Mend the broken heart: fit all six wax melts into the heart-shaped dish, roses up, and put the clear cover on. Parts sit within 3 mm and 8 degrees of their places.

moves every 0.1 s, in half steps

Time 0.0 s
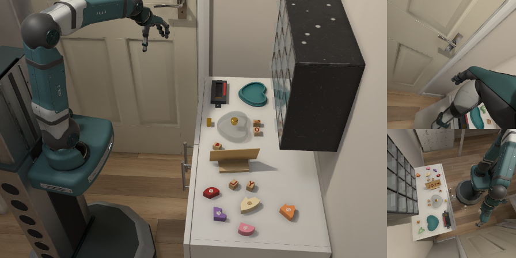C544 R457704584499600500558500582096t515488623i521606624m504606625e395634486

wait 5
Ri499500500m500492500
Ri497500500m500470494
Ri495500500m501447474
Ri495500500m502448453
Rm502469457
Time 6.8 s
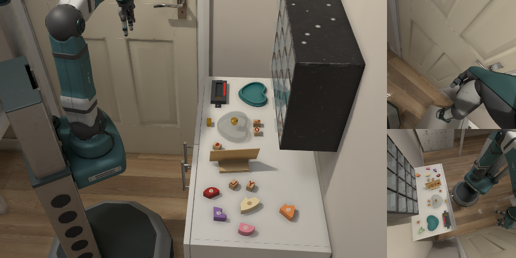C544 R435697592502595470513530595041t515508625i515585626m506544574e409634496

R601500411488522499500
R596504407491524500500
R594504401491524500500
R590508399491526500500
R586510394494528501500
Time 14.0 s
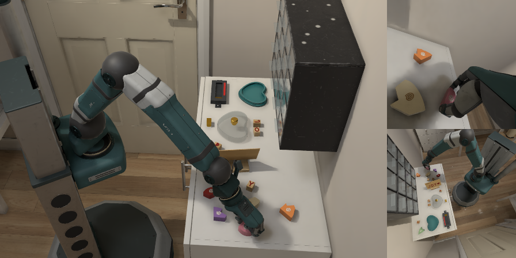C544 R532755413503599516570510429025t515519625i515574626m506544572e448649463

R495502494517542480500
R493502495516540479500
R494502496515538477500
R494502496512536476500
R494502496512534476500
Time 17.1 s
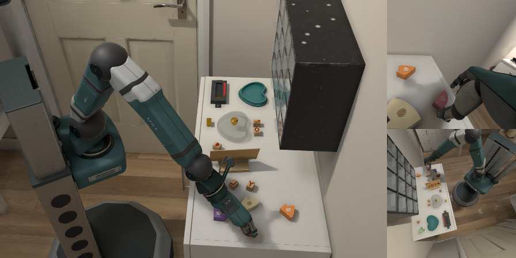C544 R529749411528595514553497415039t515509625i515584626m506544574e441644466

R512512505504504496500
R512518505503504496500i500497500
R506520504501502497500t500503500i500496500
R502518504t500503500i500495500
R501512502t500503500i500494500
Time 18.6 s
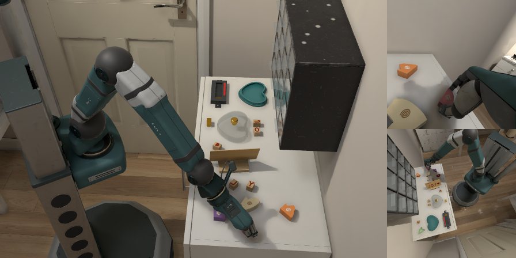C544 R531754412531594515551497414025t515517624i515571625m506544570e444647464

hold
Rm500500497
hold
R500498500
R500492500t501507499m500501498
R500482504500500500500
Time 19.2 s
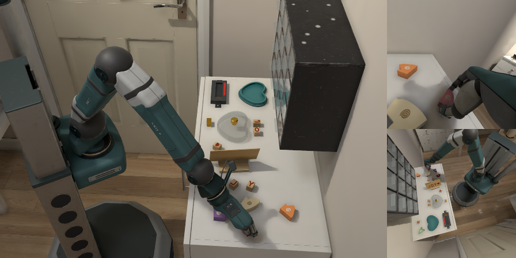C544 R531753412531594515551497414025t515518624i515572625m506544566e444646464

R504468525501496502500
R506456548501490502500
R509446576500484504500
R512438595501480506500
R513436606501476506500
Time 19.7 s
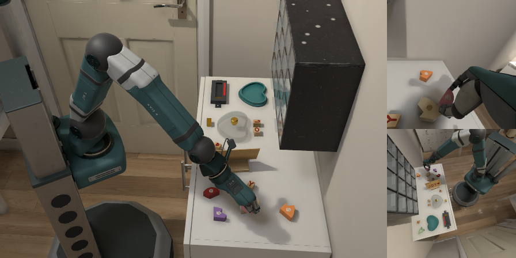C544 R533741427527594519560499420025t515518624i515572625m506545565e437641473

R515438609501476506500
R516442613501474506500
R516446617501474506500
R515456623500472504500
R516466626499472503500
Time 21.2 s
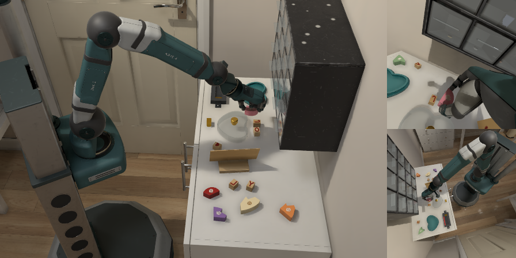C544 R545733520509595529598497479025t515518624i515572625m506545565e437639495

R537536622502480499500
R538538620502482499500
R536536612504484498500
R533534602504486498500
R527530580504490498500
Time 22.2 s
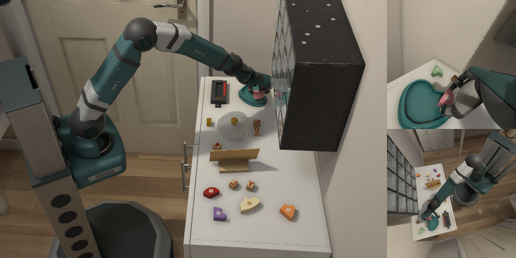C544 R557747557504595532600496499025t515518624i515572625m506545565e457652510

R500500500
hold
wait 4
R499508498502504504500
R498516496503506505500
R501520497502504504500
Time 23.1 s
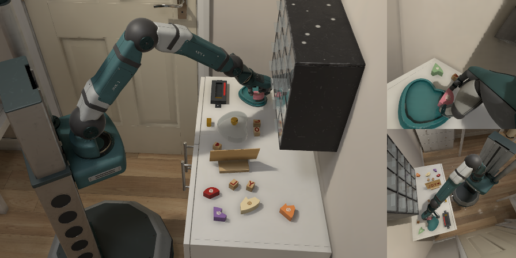C544 R557748557503594533600498497025t515518624i515572625m506545565e458653510

R501520497
R501516497
R501512497
R501506497
hold
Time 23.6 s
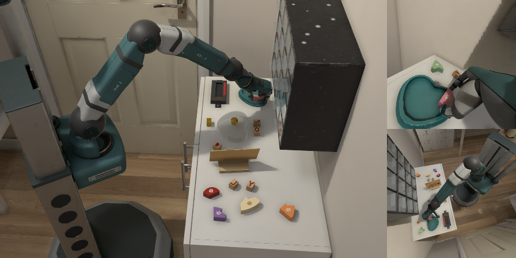C544 R557752557503594533600498496025t515518624i515572625m506545565e459654510

hold
hold
Rt501503500i500497500
R500498500t500501500i500499500
R500496500t500498500i500502500
R500494500t500496500i500504500
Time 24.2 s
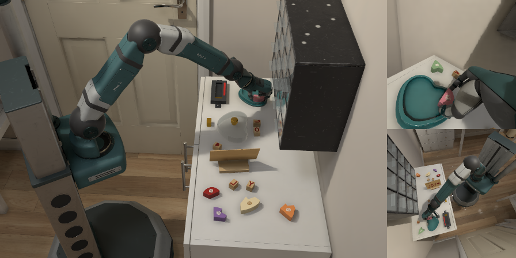C544 R557752557503594533600498496028t515516624i515573625m506545565e459654510

R498490496t500490500i500511500m500499502
R496484488500502500500t500492500i500511500m500499505
R489474461498504501500t500496500i500507500m500499507
R478466430496506500500m500500506
R471460407495508498500t500501500m500500504
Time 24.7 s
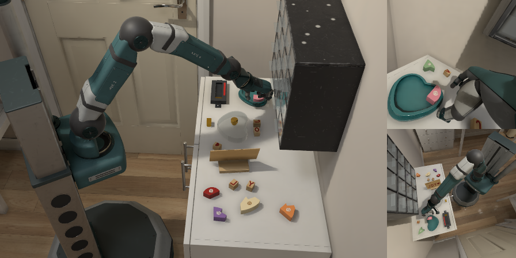C544 R554745546504595532600498493040t515509624i515584625m506543572e454649506

R469460395493510499500
R468462386493512499500m500500502
R467462385493512499500m500500501
R467464385492514502500
R468466382492514502500
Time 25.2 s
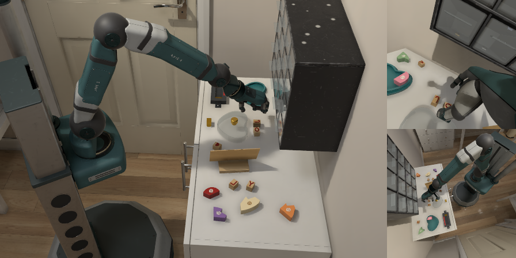C544 R545735517508596526598496481039t515509624i515584625m506543574e440640495

R468468382492516502500
R467468380492516502500
R467472380493518504500
R468476378495520503500
R473482375496522504500
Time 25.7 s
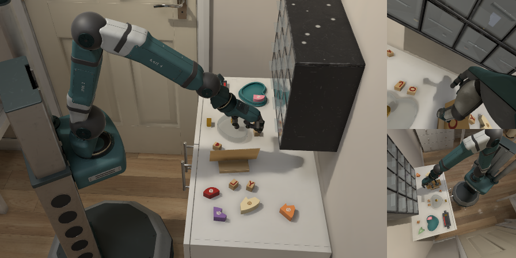C544 R537728486511598519594496466039t515509624i515584625m506543574e427636489

R481490373496522504500
R501504372495522503500
R522518375496520500500
R541530381495516498500
R553536388494514496500
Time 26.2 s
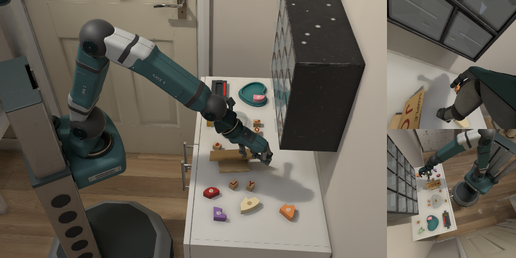C544 R542731456513598514586496450039t515509624i515584625m506543574e433638483

R562542395493510495500
R567546401493508495500
R568548408495508494500
R564546414495508494500
R550542430496504496500
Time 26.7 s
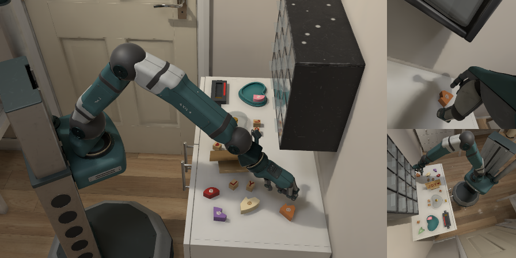C544 R559743432517598508582490444039t515509624i515584625m506543574e452649472

R536536451496502496500
R518528473
R505520488
hold
hold
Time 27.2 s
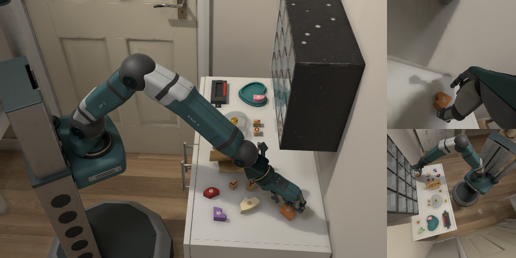C544 R563748427519598506582488444039t515509624i515584625m506543574e458654468

R500500500500500500500
hold
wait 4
R503510501t500505500i500495500
R505520502
R505526502i500495500
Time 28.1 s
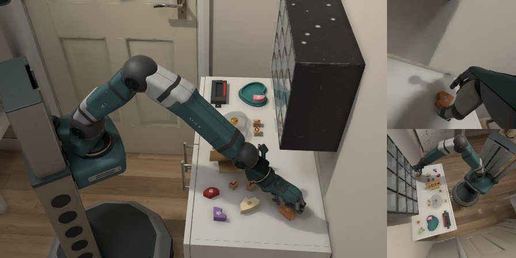C544 R563751427519598507582488444033t515513624i515580625m506543574e460655467

R502526499t500504500i500495500
R500522500i500495500
R500516500t500504500i500495500
R500508500t500504500i500494500
Rt500504500i500494500
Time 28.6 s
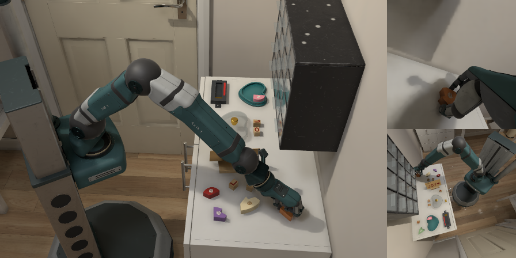C544 R563755427519598507582488444025t515518624i515572626m506543574e462657466

Rt500504500i500494500
Rt500504500i500497500
Rt500501500m500500499
Ri500498499
R498500501m500500498
R495500503503504496500
R490500503506508495500
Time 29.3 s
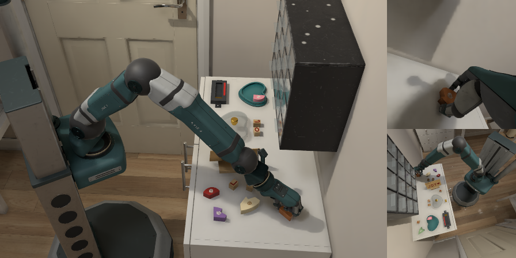C544 R563755427520598507581488443023t515519625i515570625m506543572e461657466

R484502504510512493500
R481502503512514492500
R483500502508512494500
R487500502506508495500
hold
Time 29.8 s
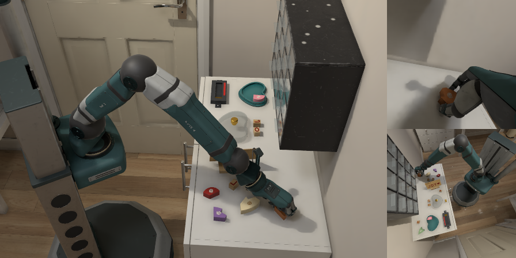C544 R559755428527596512574488434023t515519625i515570625m506543572e459655467

hold
hold
Ri500499500
R500498500t500501500i500501500
R500492500t500498500i500502500
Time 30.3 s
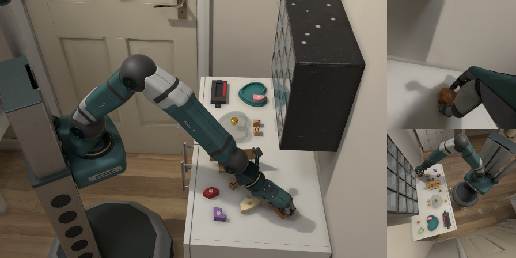C544 R559755428527595513574488433024t515519625i515571625m506543572e458655467

R500482500t500495500i500504500
R499472498502500504500t500491500i500510500m500500501
R498468496502500508500t500494500
R497480495504500512500t500497500m500500502
R497494495504500513500
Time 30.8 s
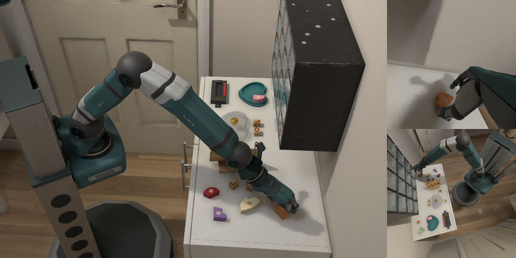C544 R558749428521597515574494433036t515511625i515581625m506543573e456653468

R498500496503500510500
hold
hold
hold
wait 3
R504512503t500506500i500495500
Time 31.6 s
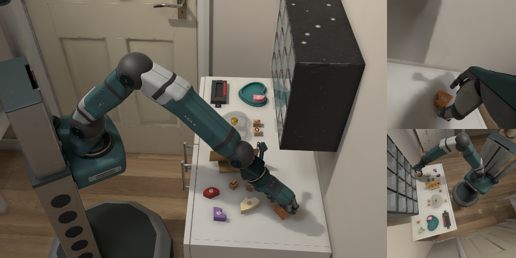C544 R558749427518597516574497433036t515511625i515581625m506543574e457653467

R506522504502500499500
R505524502t500506500i500495500
R503516501t500504500i500495500
R498510501500500500500t500504500i500495500
Rt500504500i500495500
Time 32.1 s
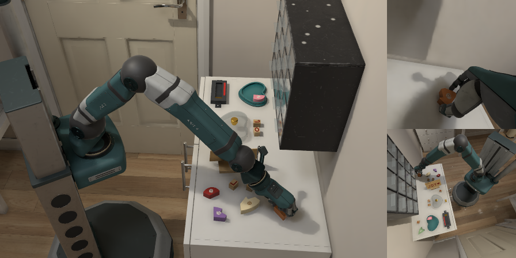C544 R559754428519597516574497433024t515519625i515573625m506543574e459655467

Rt500504500i500495500
Rt500501500i500498500
Rt500504499i500496499m500500499
Rt500505499m500500497
R500498500t500506499i500494499
R500492500i501495499m500500497
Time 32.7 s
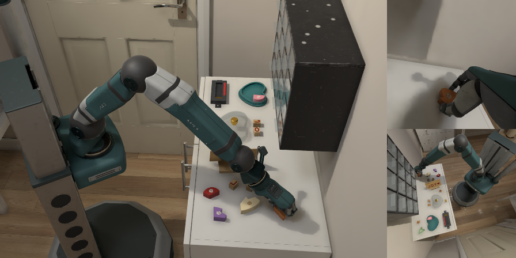C544 R559754428518597516574497433022t515521624i515571625m506543572e459655467

R497480504i501494499m500500497
R488462520502502499500t500506499m500500497
R473442540504502496500m500500497
R461426560506502495500
R453416575508502494500m500501498
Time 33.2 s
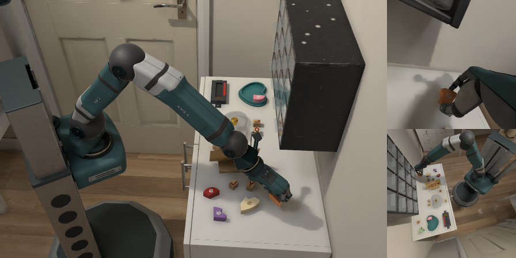C544 R554742436521596518573497432021t515521624i515571625m507543567e450647472

R449418586511502495500t501507499i501493499m500501498
R452424596512498496500
R463442608508492498500
R473460621506486499500m500500499
R485478631504480500500
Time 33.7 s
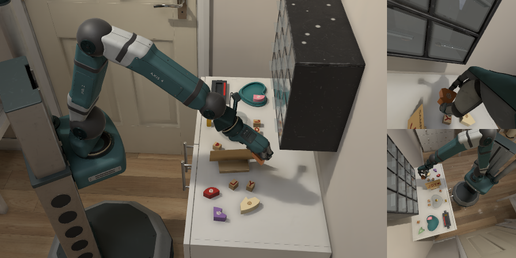C544 R543725462524593526576498435022t515521624i515571625m507544565e430637484

R494492635503476501500
R502506638502472504500
R507514640501470502500
R512524640499470503500
R515528638499470503500
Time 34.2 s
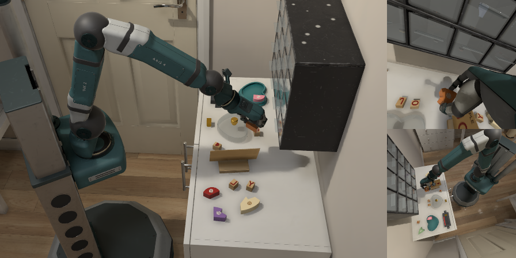C544 R542726496516594532590500456022t515521624i515571625m507544565e429636490

R519532636499470503500
R520532638498470501500
R520532638496468502500
R519532636496468500500
R524532636496470500500
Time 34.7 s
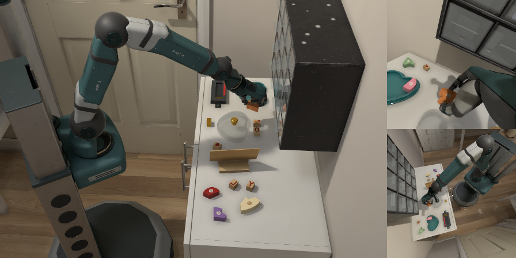C544 R547735530505595531598501483022t515521624i515571625m507544565e441641498

R527532634495470498500
R535530628494472496500
R539526617493472495500
R533522593493478495500
R526520565496484496500
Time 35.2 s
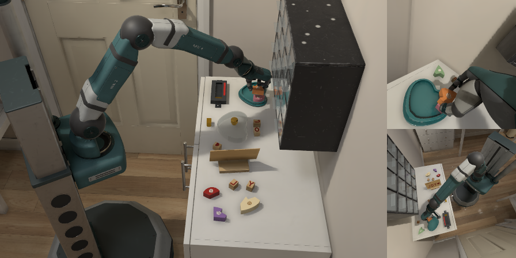C544 R556742559500597525600498508022t515521624i515571625m507544565e455651510

R516516537498492496500
R506514517499496498500
R500508504
hold
R500500500502500499500
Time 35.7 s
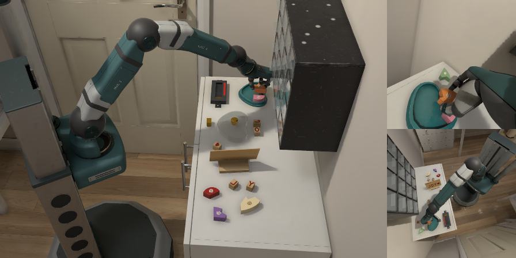C544 R558745564500597524599497512022t515521624i515571625m507544565e458654513

hold
hold
R500500500
R500500500500500500500
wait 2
R497506499501502502500
R496510500504504503500
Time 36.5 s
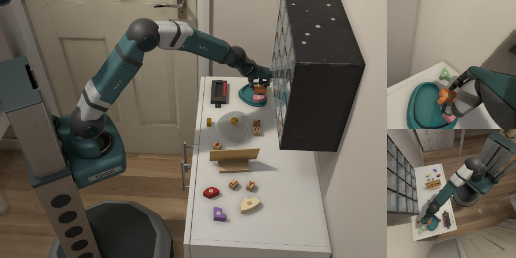C544 R557746564500597525599497511022t515521624i515571625m507544565e458654513

R496514500
R497514499
R501514497
R501516497
R501516497
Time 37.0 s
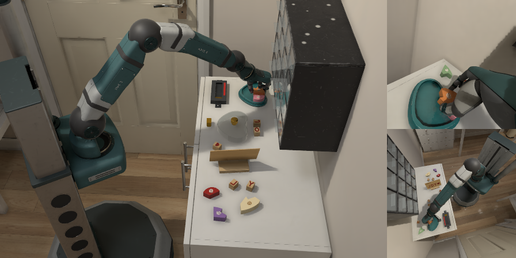C544 R557750564500597526599498510022t515521624i515571625m507544565e459655513

R502516499
R502512499500500500500
R502508499
hold
R500502500
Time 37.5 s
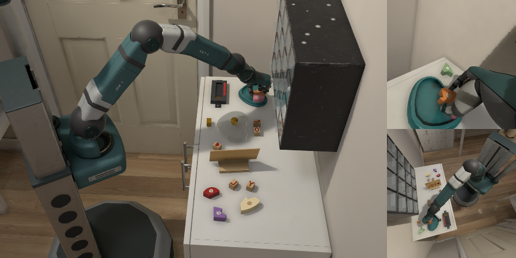C544 R557752564500597526599498510022t515521624i515571625m507544565e461656514

hold
hold
Rt501505499i500495499
R500498500t500502500i500498500
R500496500t500499500i500501500
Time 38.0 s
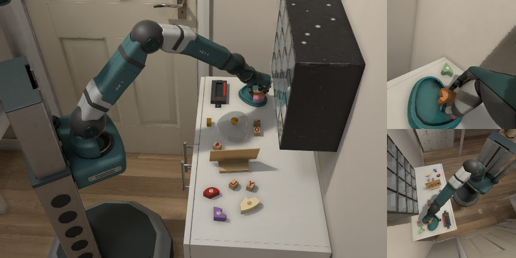C544 R557752564500597526599498510022t515520624i515571625m507544565e461656514

R499494498t500497500i500503500
R499488498t500495500i500505500
R503480501504502498500t500491500i500510500m500499504
R514474506517514494500t500494500i500508500m500500506
R530476516532526488500i500505500m500499507
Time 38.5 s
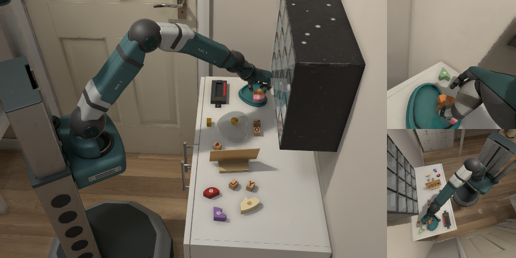C544 R560747565505594533600494502035t515512624i515581625m507544569e459655513

R563492531534526487500m500500505
R590508545529518490500m500500504
R589514543519512493500
R565512532513508496500
R541506520509504496500
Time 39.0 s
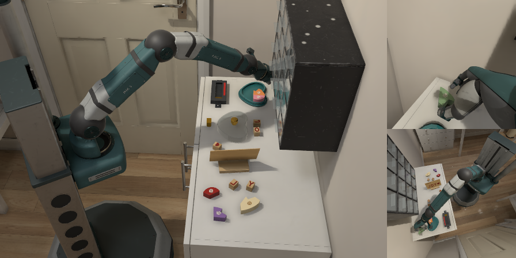C544 R579748575516585550599489487036t515512624i515582625m507544574e469667518

R525504510
hold
R503500501502502499500
hold
R500500500500500500500
hold
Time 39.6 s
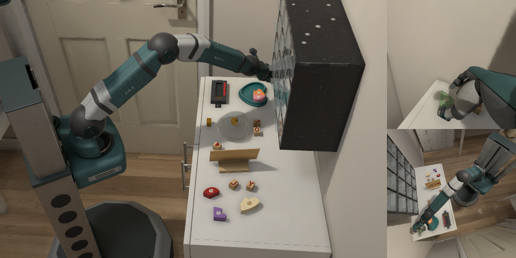C544 R581749576517584551598488486036t515512624i515582625m507544574e471670519

hold
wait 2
R504508504
R508516512500498500500
R507526510
R503528505
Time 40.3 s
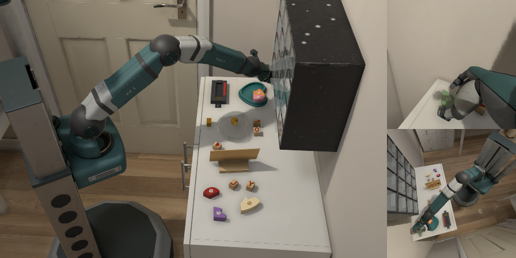C544 R582752578517584551598488487036t515512624i515582625m507544574e473673520

R500524500
R500518500
R500508500
hold
hold
Rt500505500i500495500
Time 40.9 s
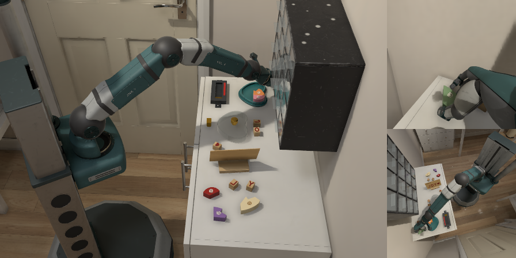C544 R582755578517584551598488487035t516512624i515581625m507544574e474674520

hold
Ri500495500
Rt499504500i500495500
Rt499504500i500495500
Rt499500500i500499500
Rt499503499i500497499m500500499
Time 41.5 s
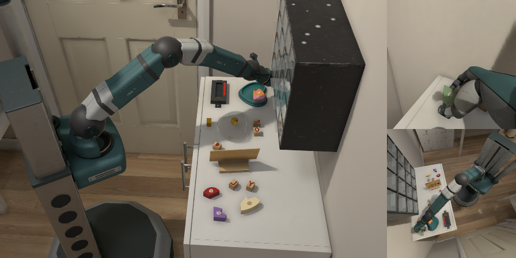C544 R582755578517584551598488487029t516516624i515575625m507544574e474674520

Rm500500497
Rt499505499i500496499
Rm500500497
Rt499504500m500500497
hold
Rm500500498
hold
R500492500
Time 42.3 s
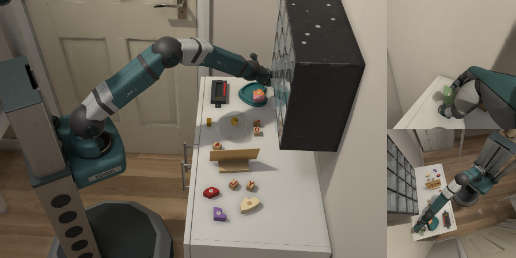C544 R582755578517584551598488487028t516516624i515574625m507544568e474674520

R496482496
R478468478498500496500
R456460457496500497500
R438456439494500496500
R430462423494502496500
